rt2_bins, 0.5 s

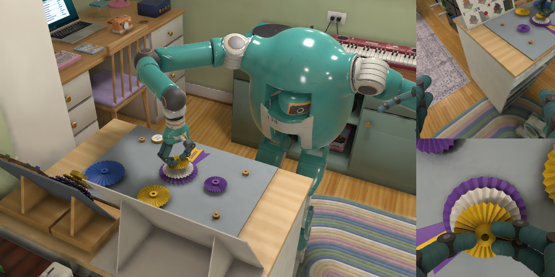R 488 -249 886, 0 0 -100, 89 -46 0, 14, tips 0 -18 129, 12 13 131, -12 13 131. L 233 365 1083, 64 -45 -63, -63 -78 -8, 126, tips 0 75 145, 12 -74 147, -12 -74 147. Base. Camera 1408 337 1747, -73 -37 -58, -46 89 0

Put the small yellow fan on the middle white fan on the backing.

0 128 128 119 128 128 128 255 128 128 128 128 128 128 128 128 128 128 128 128 128 128 128 0 128 128 128 128 128 128 128 128 128 128 128 128
